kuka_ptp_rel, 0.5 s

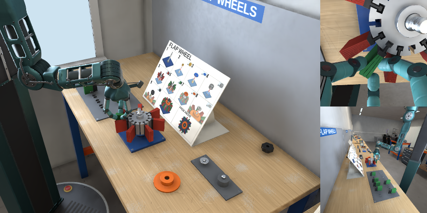R joints -15 0 103 42 -102 98, 341 146 95, -2 1 -100, 29 -96 -2, 18, tips 0 -20 153, 14 8 150, -14 8 151. Torso joints 831. Base. Camera 833 -650 765, -31 77 -56, 93 37 0

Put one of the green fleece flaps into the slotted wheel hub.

PTP_REL {A1 -3.09, A2 0.50, A3 4.06, A4 0.61, A5 -3.00, A6 3.65}
GRIP(38.4)
SET_thumb({thumb_x 0.0, thumb_y -10.1, thumb_z 0.3})
SET_index({index_x 11.2, index_y 6.3, index_z 1.5})
SET_middle({middle_x -8.0, middle_y 5.1, middle_z 1.1})
